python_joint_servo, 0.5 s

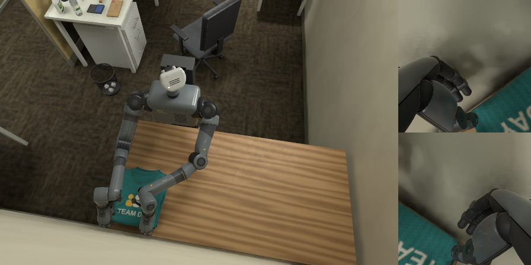R joints 46 20 -9 74 19 -82 16, 730 -243 140, -5 1 -100, 100 0 -5, 28, tips 17 24 124, 25 69 124, 6 69 125, -15 69 121. L joints 66 10 -46 58 28 -75 50, 730 -34 140, -4 1 -100, -100 3 4, 28, tips 17 -25 124, 26 -69 124, 6 -69 124, -15 -69 121. Torso joints 582. Base. Camera 757 265 1557, -41 -7 -91, -16 99 0
right.servo_j([0.795, 0.348, -0.152, 1.294, 0.327, -1.432, 0.280])
right.gripper.move(0.028)
right.move_thumb(0.017, 0.024, 0.124)
right.move_index(0.025, 0.069, 0.124)
right.move_middle(0.006, 0.069, 0.125)
right.move_ring(-0.015, 0.069, 0.121)
left.servo_j([1.158, 0.167, -0.811, 1.020, 0.481, -1.316, 0.872])
left.gripper.move(0.028)
left.move_thumb(0.017, -0.025, 0.124)
left.move_index(0.026, -0.069, 0.124)
left.move_middle(0.006, -0.069, 0.124)
left.move_ring(-0.015, -0.069, 0.121)
torso.move(0.582)
base.move(0.000, 0.000, 0.000)

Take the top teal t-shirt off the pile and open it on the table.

right.servo_j([0.793, 0.350, -0.151, 1.310, 0.325, -1.446, 0.280])
right.gripper.move(0.030)
right.move_thumb(0.017, 0.022, 0.124)
right.move_index(0.026, 0.071, 0.124)
right.move_middle(0.006, 0.072, 0.125)
right.move_ring(-0.015, 0.072, 0.121)
left.servo_j([1.155, 0.173, -0.806, 1.040, 0.480, -1.331, 0.874])
left.gripper.move(0.031)
left.move_thumb(0.017, -0.022, 0.124)
left.move_index(0.026, -0.072, 0.124)
left.move_middle(0.006, -0.072, 0.124)
left.move_ring(-0.015, -0.072, 0.121)
